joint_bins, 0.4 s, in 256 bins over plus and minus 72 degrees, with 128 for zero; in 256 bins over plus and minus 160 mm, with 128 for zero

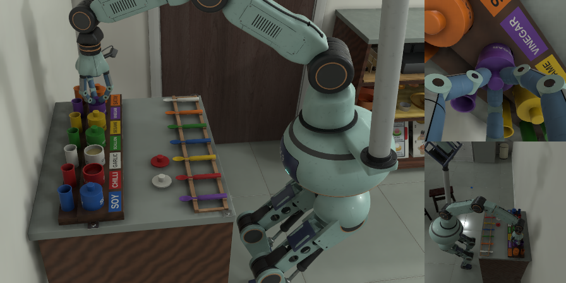R joints 17 45 59 3 66 -125, 595 -189 82, 1 0 -100, -29 96 0, 10, tips 0 -13 145, 12 7 145, -11 6 145. Torso joints 224. Base. Camera 508 1052 776, -18 -80 -57, -98 19 4

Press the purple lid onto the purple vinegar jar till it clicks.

128 126 126 128 132 129 45 128 128 128 128 128 128 128 128 128 128 128 128 128
